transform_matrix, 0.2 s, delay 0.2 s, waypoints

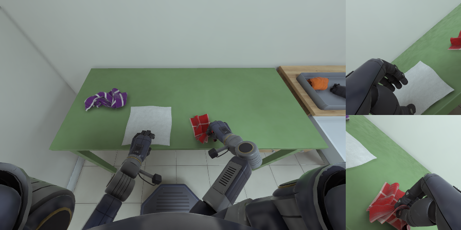R 395 -179 895, 27 13 -95, 93 22 29, 0, tips 13 40 125, 22 50 125, 4 52 127, -13 47 121, -28 49 109. L 339 104 903, 46 -10 -88, -87 18 -47, 39, tips 15 -20 124, 21 -74 126, 4 -74 126, -12 -74 121, -28 -76 109. Base. Head 0 56. Camera 102 1 1490, 56 0 -83, 0 -100 0
right matrix: -0.249 0.930 0.270 0.395 0.966 0.220 0.132 -0.179 0.064 0.294 -0.954 0.895; gripper: 0.000; thumb: 0.013 0.040 0.125; index: 0.022 0.050 0.125; middle: 0.004 0.052 0.127; ring: -0.013 0.047 0.121; little: -0.028 0.049 0.109
left matrix: -0.205 -0.866 0.455 0.339 -0.979 0.180 -0.099 0.104 0.004 -0.466 -0.885 0.903; gripper: 0.039; thumb: 0.015 -0.020 0.124; index: 0.021 -0.074 0.126; middle: 0.004 -0.074 0.126; ring: -0.012 -0.074 0.121; little: -0.028 -0.076 0.109
base: 0.000 0.000 0.000
head: -0.001 0.978

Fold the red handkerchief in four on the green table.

right matrix: -0.234 0.969 0.079 0.440 0.970 0.227 0.092 -0.174 0.071 0.098 -0.993 0.900; thumb: 0.019 0.076 0.107; index: 0.018 0.029 0.116; middle: 0.005 0.040 0.120
left matrix: -0.206 -0.866 0.455 0.339 -0.979 0.180 -0.099 0.103 0.004 -0.466 -0.885 0.903
